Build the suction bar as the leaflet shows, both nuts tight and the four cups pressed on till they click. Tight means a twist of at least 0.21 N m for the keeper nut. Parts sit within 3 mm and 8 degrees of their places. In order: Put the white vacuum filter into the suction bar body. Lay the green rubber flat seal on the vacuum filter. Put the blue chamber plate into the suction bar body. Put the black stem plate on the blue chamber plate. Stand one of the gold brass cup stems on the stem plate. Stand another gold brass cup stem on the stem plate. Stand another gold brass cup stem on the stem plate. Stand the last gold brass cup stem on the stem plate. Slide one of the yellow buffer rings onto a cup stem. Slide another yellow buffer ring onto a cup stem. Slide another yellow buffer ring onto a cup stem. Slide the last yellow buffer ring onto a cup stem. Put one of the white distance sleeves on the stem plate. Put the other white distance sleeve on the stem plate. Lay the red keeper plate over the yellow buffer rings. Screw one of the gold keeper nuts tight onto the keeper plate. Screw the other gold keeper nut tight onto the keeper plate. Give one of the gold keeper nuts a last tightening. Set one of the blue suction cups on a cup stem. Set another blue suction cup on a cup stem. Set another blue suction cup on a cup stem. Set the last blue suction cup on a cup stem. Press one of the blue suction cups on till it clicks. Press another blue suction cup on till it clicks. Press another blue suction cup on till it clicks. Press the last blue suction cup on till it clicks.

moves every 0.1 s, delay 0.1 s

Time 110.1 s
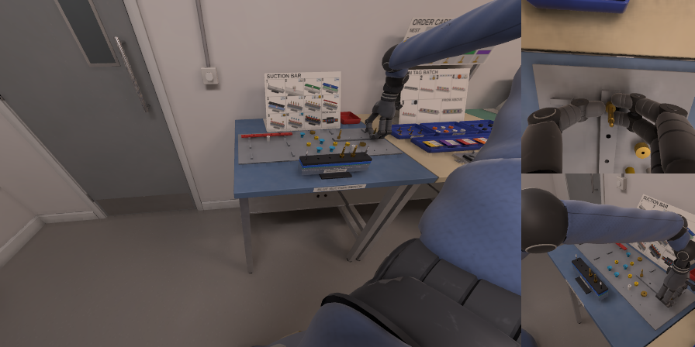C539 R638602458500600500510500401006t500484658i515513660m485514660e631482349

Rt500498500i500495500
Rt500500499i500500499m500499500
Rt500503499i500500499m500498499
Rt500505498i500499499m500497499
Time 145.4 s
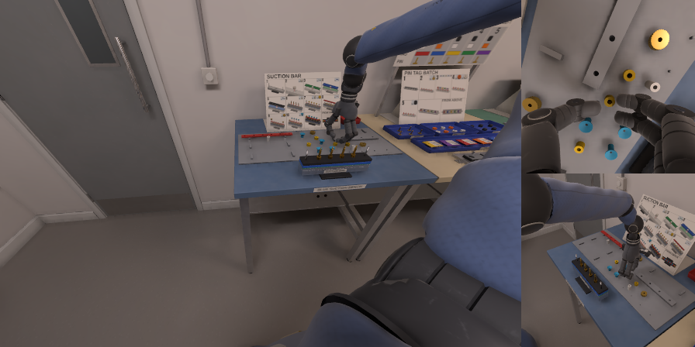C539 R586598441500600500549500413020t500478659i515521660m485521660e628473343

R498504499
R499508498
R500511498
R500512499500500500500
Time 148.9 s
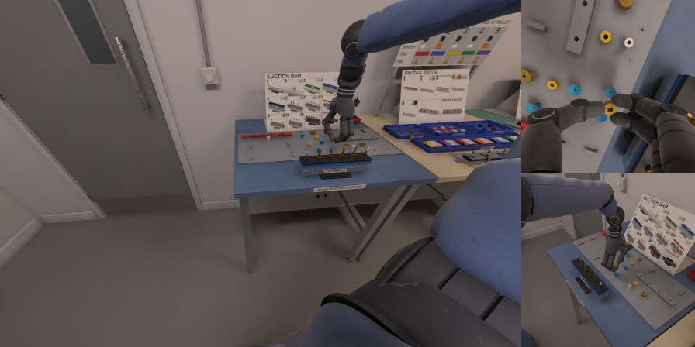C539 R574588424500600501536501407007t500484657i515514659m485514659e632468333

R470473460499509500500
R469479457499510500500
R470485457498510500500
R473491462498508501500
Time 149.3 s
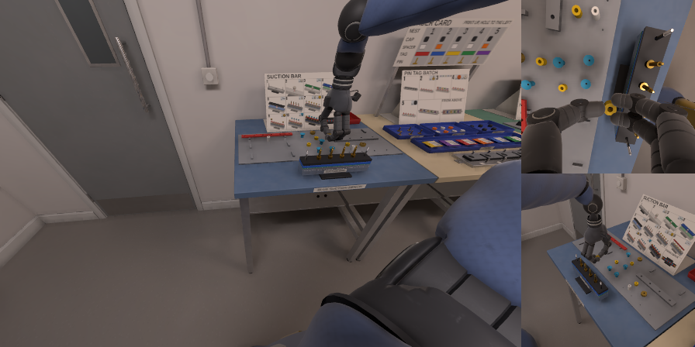C538 R562577406501600502523501403007t500484657i515514659m485514659e634463326

R477496468499507501500
R484501477499505501500
R490504486499503501500
R495504494
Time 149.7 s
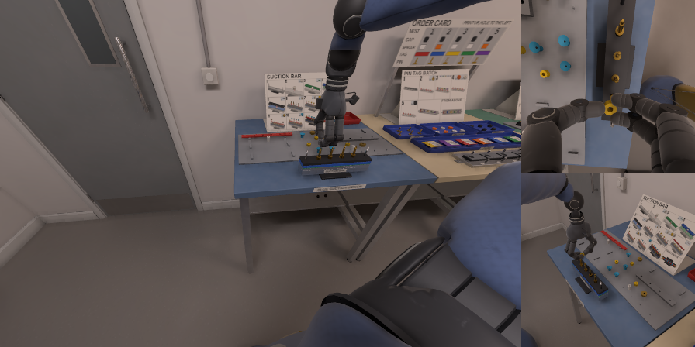C538 R552576393501600501512501401007t500484657i515514659m485514659e634462323

hold
hold
hold
hold
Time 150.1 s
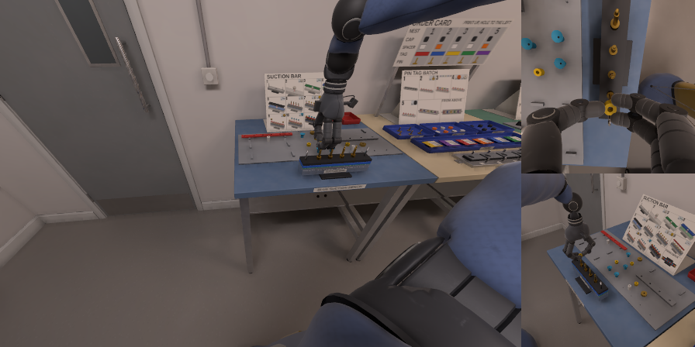C538 R551577392500600500511500401007t500484657i515514659m485514659e635463324

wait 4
R500500497
R501501496
R500502497
R500504499
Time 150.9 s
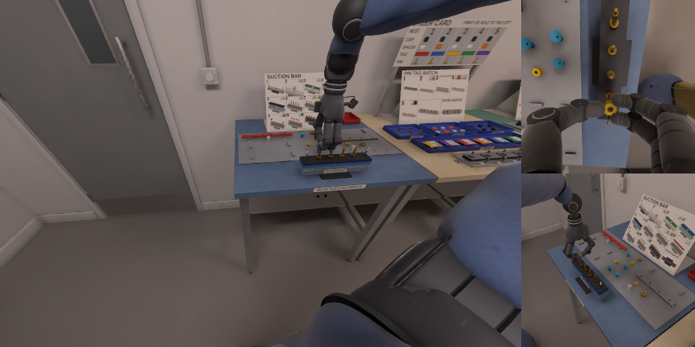C538 R552577391500600500511500401007t500484657i515514659m485514659e635463324

R499505499
R500504499
R500503499
R500504498
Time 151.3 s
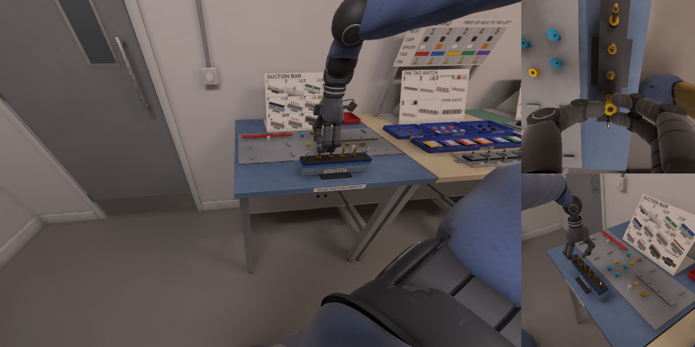C538 R552580391500600500511500401007t500484657i515514659m485514659e635464325

R499504498
R499504499
R500504499
R500504499
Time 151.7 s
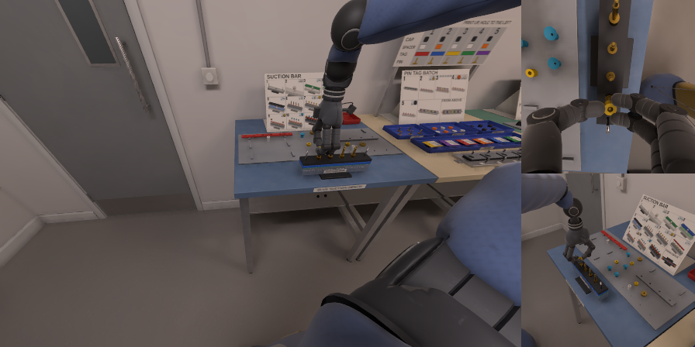C538 R552582391500600500511500401007t500484657i515514659m485514659e636465326

R500504498
R499504498
R499504499
R499504499
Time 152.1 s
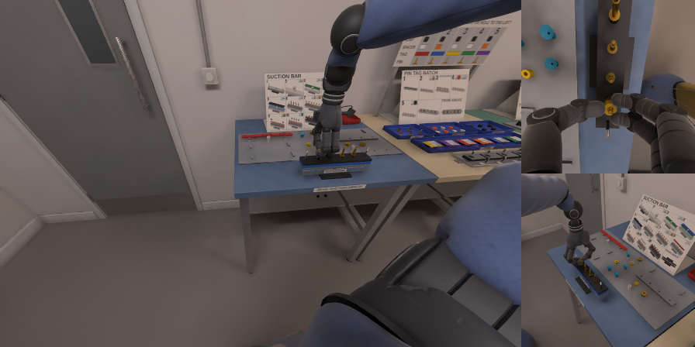C538 R552585391500600500511500401007t500484657i515514659m485514659e636467327

R500504499
R500504498
R499504498
R499503499
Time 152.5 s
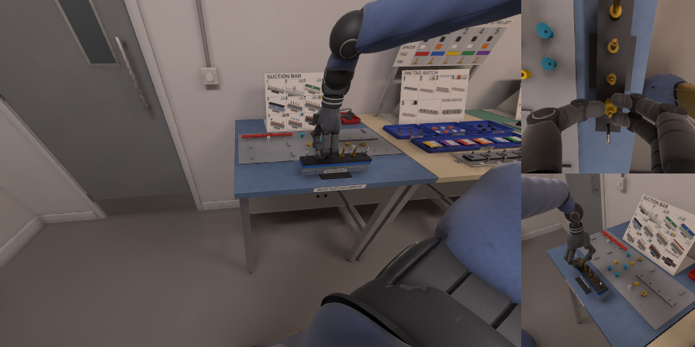C538 R552587391500600500511500401007t500484657i515514659m485514659e636468328

R499501499
hold
hold
hold
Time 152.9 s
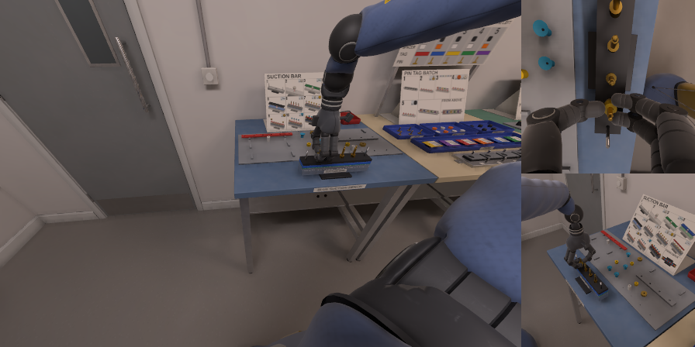C538 R552588391500600500511500401007t500484657i515514659m485514659e636468329

Rt500501500m500498499
Rt500501500i500499500m500499500
Rt500498500i500502500m500502500
R500498499t500497500i500503500m500503500
R500497499t500496500i500504500m500504500
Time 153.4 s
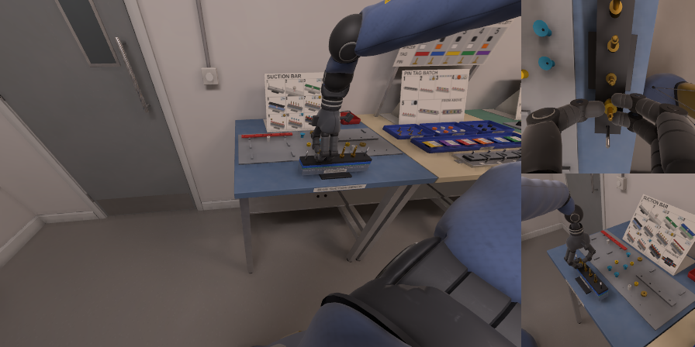C538 R552588391500600500511500401009t500483658i515514660m485515660e636468329

R500496499t500496500i500504500m500504500
R499491498i500504500
R499485498m500502500
R499477499
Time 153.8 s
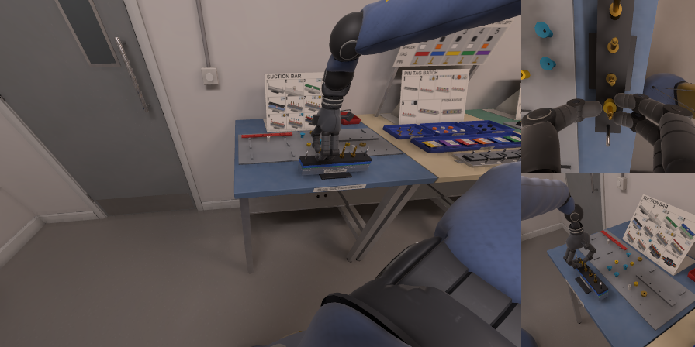C538 R552587391500600500511500401018t500479658i515519660m485519660e636467328

R500473502
R500477510500503499500t500500501
R501485519500506499500
R502495529500509500500
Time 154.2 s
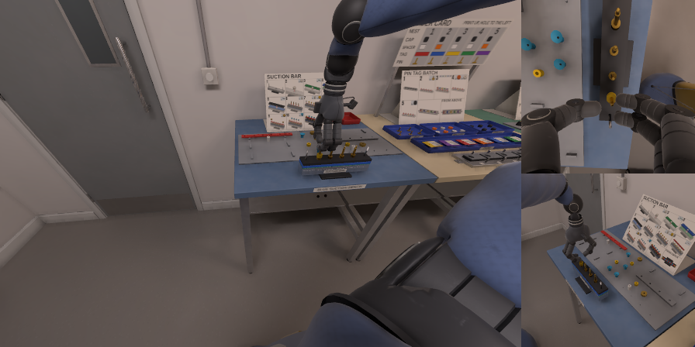C538 R552577394500600501510500400020t500478658i515520660m485520660e634463325

R503503537500511500500
R503512541500512500500
R502518543501513500500
R503521542502513500500
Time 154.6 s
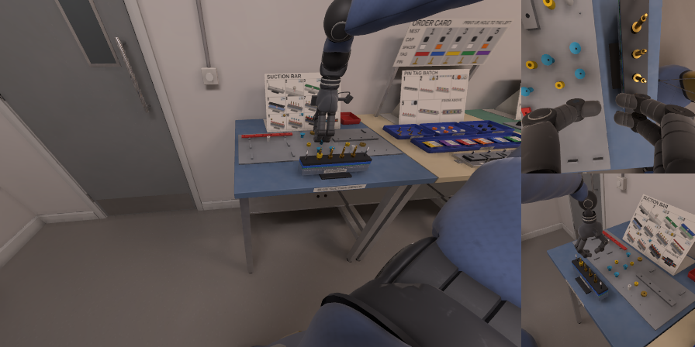C538 R553579409500600499494499400020t500478659i515520660m485520660e627463333

R503522541502513500500
R503521540501513500500
R503520538501512500500
R502519531502510500500
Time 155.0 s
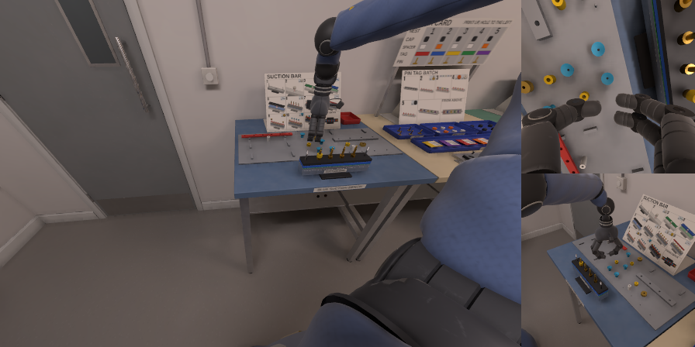C539 R554589427500600499474499403020t500478659i515520660m485520660e620468345

R502516523502508500500
R501512514502505500500
R500508507
R499504501501501500500
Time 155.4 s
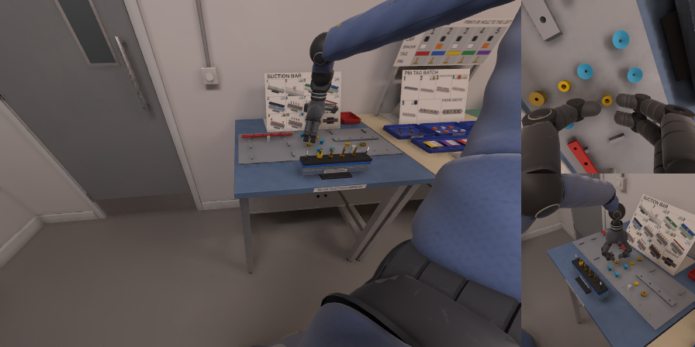C539 R555596438500600499463499407020t500478659i515520660m485520660e616472353

R500500499
hold
hold
hold
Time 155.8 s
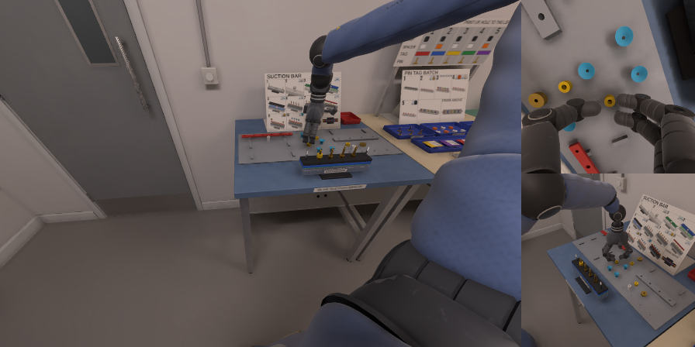C539 R555598439500600500462500407020t500478659i515520660m485520660e616473354

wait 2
R499501499
R499504499
R499509499
R499511498
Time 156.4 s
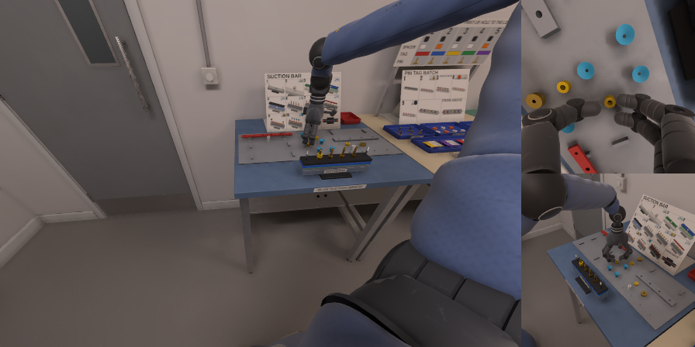C539 R555599439500600500462500407020t500478659i515520660m485520660e616473354

R499511498
R500509499
R500505499
hold
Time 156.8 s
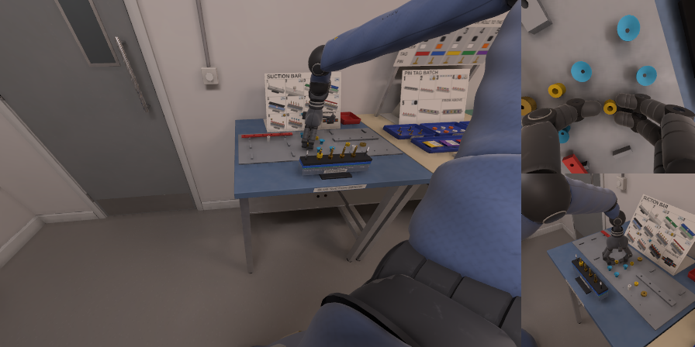C539 R555605439500600500462500407019t500478659i515520660m485520660e616476356

R499499498
hold
Rt500499500
hold
Rt500504500i500496500m500496500
R500499499
Rt500504500i500496500m500496500
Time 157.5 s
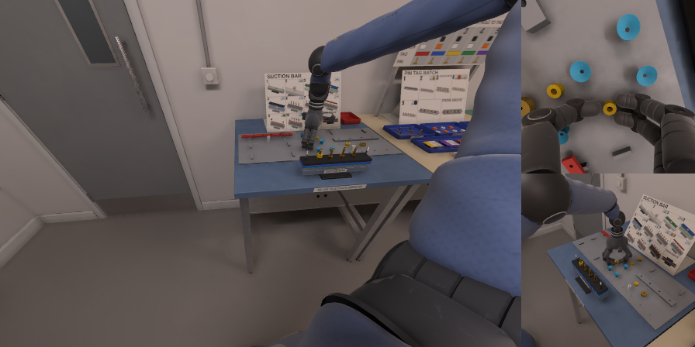C539 R555605439500600500462500407018t500479658i515520660m485519660e616476356

Rt500503500i500496500m500496500
Rt500503501i500496501m500496501
Ri500496501m500496501
Rt500499500i500500499m500501500
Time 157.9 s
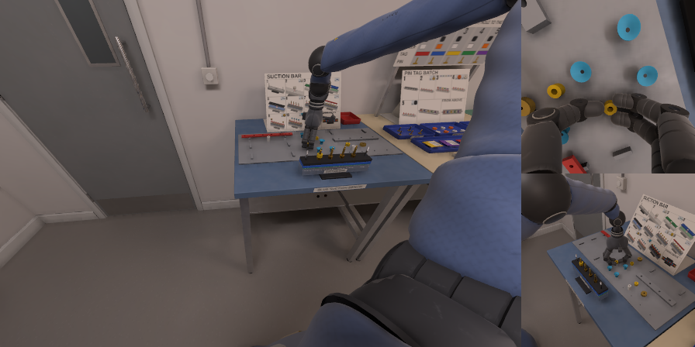C539 R555605439500600500462500407009t500483658i515515660m485515660e616476356

Rt500501498i500499498m500499498
Rt500502497i500498498m500498498
Ri500498499
hold
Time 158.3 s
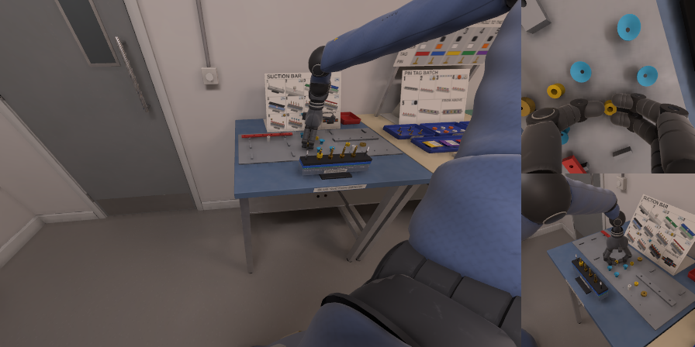C539 R555605439500600500462500407008t500483658i515514659m485514659e616476356

Rt500502500
hold
hold
R499495499i500498500
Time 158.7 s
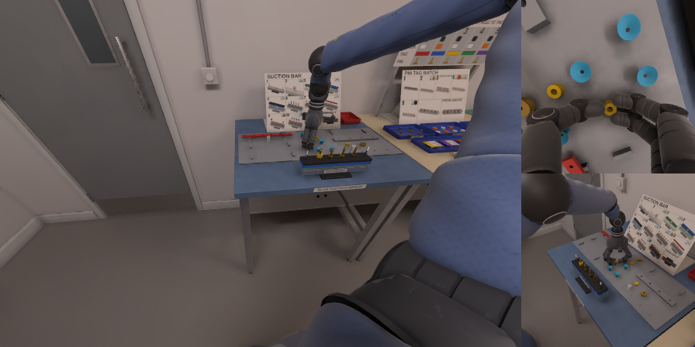C539 R555605439500600500462500407008t500484658i515514659m485514659e616476356

R499491498
R500488497
R500487495500499500500
R501484491500497500500
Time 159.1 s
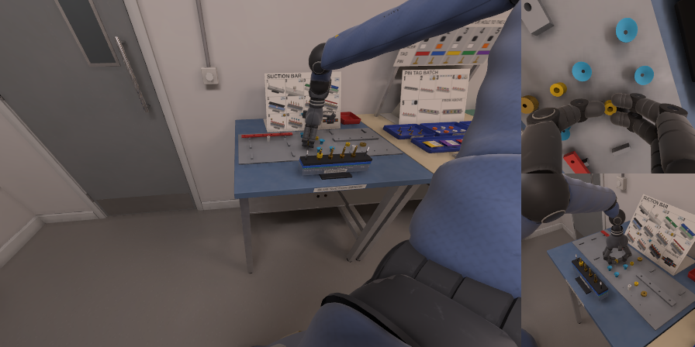C539 R555602439500600500462500407008t500484658i515514660m485514659e616475355

R502480485500495500500
R503476475500493500500e514494483
R504473467500490500500e518493478
R506471462500489499500
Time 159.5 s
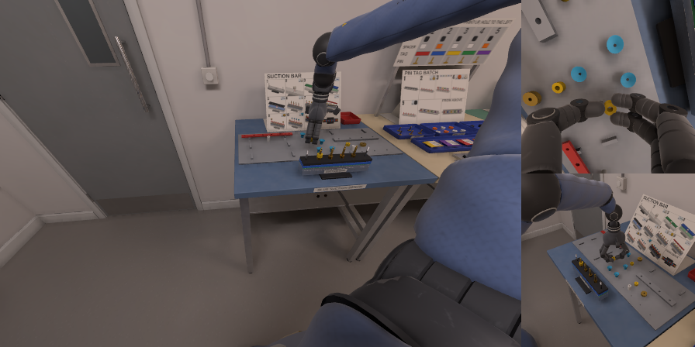C539 R556595433500600500469500405008t500484658i515514660m485514659e621471348

R506471460499488499500
R505471459499487500500
R506472458499487500500
R506477457498488500500t500503499i500497498m500497499
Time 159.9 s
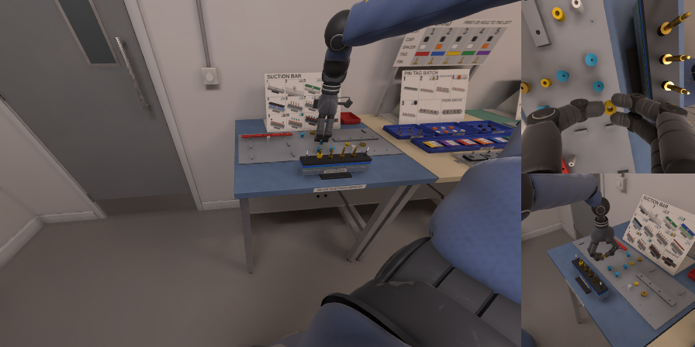C539 R559583417500600501487501401008t500484658i515514660m485514659e630467335

R506483457498488499500
R505490462499489499500
R505496469499491500500
R503501479498494500500
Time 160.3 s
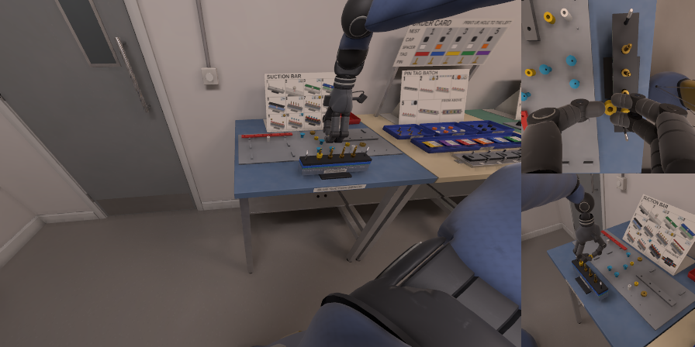C538 R561575399500600501504501400007t500484658i515514659m485514659e638465322

R501504487499496500500
R500503493
hold
R500498499499500500500
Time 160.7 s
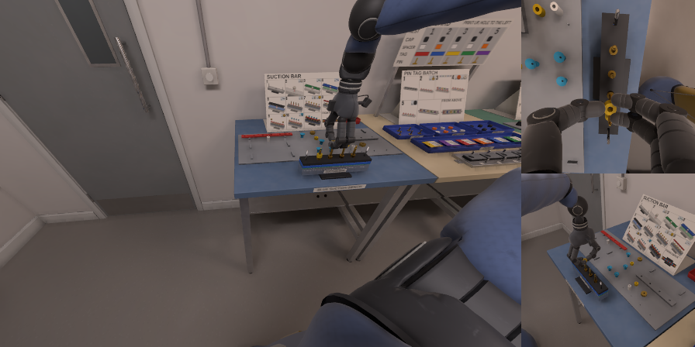C538 R562577393500600501511501401007t500484658i515514659m485514659e641466319

hold
R499499499
hold
hold
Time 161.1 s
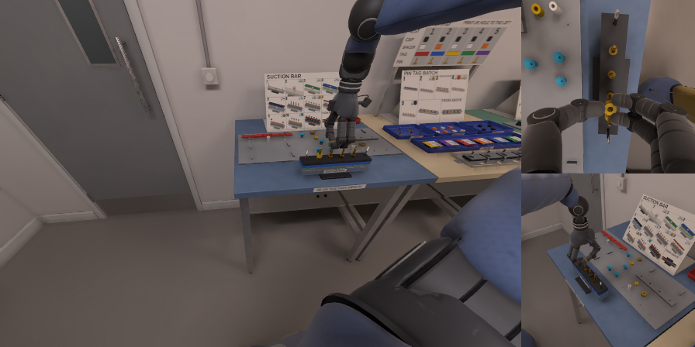C538 R563577393500600500511500401007t500484658i515514659m485514659e641466319

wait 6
R499500498
R500501497
R500502497
R500503498
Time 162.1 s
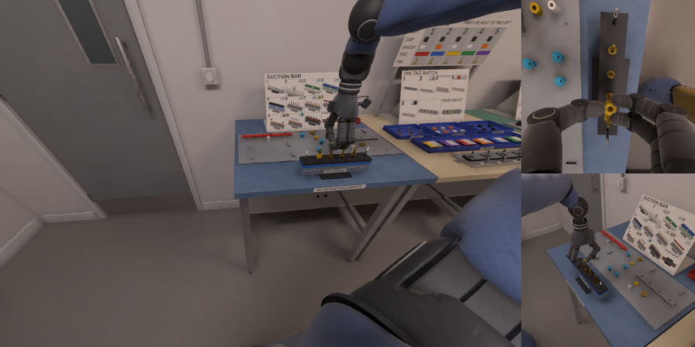C538 R563578393500600500511500401007t500484658i515514659m485514659e641467319

R499504499
R499504499
R499504499
R500504499
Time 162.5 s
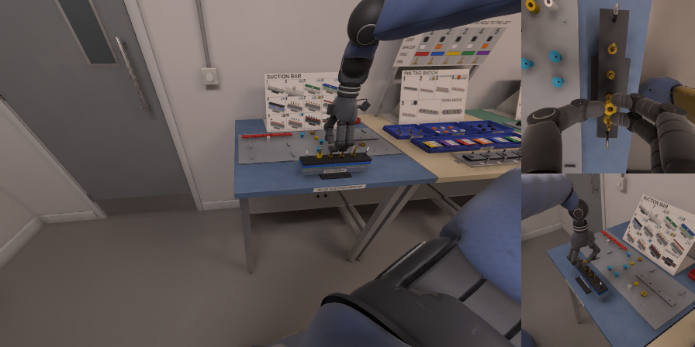C538 R563580393500600500511500401007t500484658i515514659m485514659e641467320

R500504499
R500504498
R500498499
R499496499
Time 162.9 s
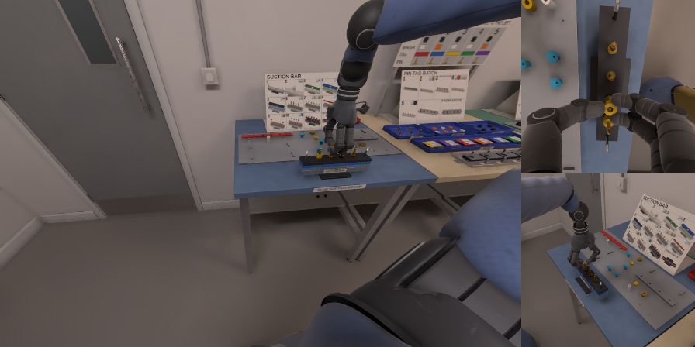C538 R563582393500600499511500401007t500484658i515513659m485514659e642468321

hold
hold
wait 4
R500499498
R500501498
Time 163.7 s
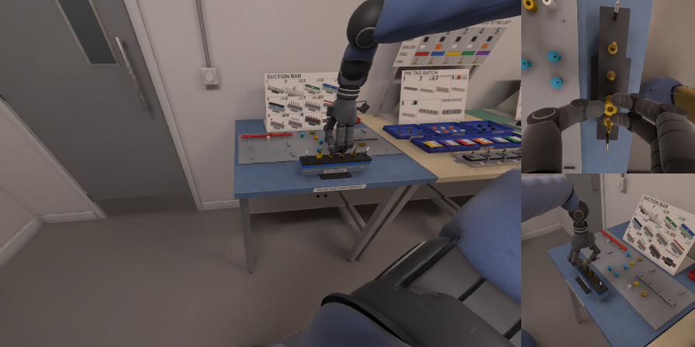C538 R563581393500600500511500401007t500484658i515513659m485514659e642468321

R499503499
R499504499
R500504499
R500503498
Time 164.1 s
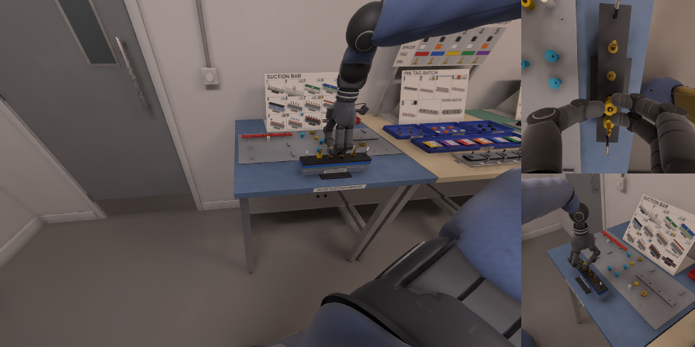C538 R563584393500600499511499401007t500484658i515513659m485514659e642469322

R499503498
R499504499
R500504499
R500504499
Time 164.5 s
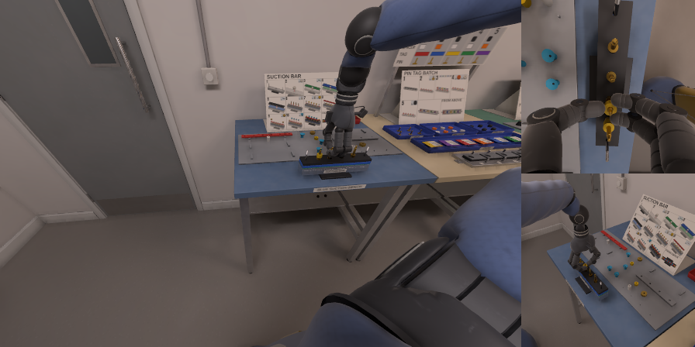C538 R563586393500600500511500401007t500484658i515513659m485514659e642470322

R499504499i500498500m500497498
R499504498
R500504498
R500502499
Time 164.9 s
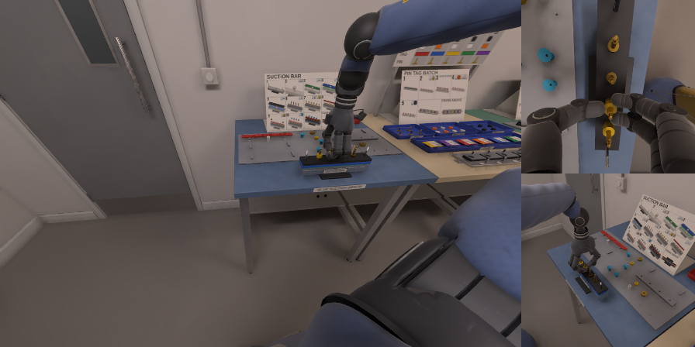C538 R563588393500600500511500401007t500484658i515514660m485514659e643471323

hold
hold
Rt500502500m500497499
Rt500501500i500499500m500499500
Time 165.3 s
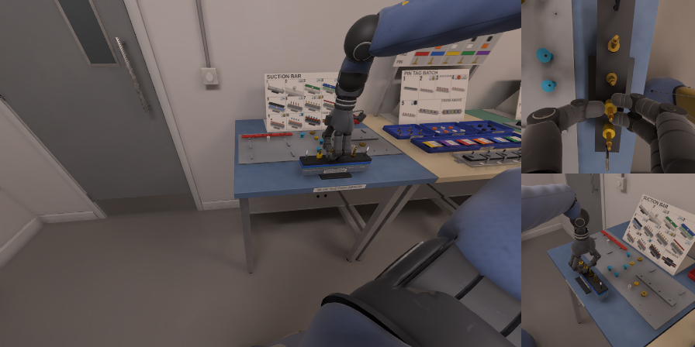C538 R563589393500600500511500401007t500484658i515514660m485514659e643472324

Rt500499500i500501500m500501500
Rt500498500i500502500m500502500
R499498499t500497500i500503500m500503500
R499496499t500496500i500504500m500504500
R500489498t500496500i500506500m500505500
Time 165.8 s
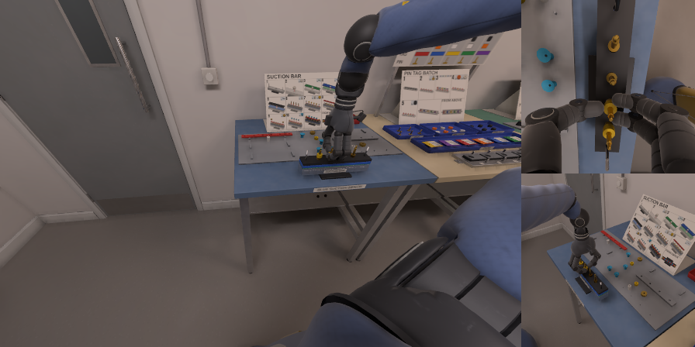C538 R563588393500600500511500401012t500481659i515516660m485516660e643471324

R500482498i500504500
R499475500t500499500
R499471504500502500500
R501478514500507500500
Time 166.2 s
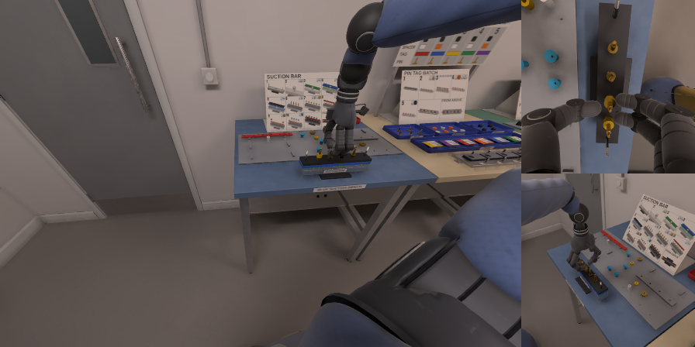C538 R563582393500600500511500401020t500478658i515520660m485520660e642469321

R502488525500512500500
R503497532500516499500
R503502535501518499500
R503506535501518500500
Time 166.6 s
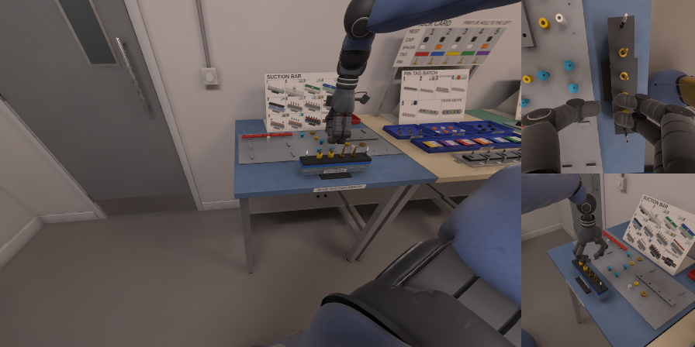C538 R563576403500600499495499400020t500478658i515520660m485520660e637465324

R503509534501518500500
R503511534501518500500
R503512535501518500500
R503513535501518500500
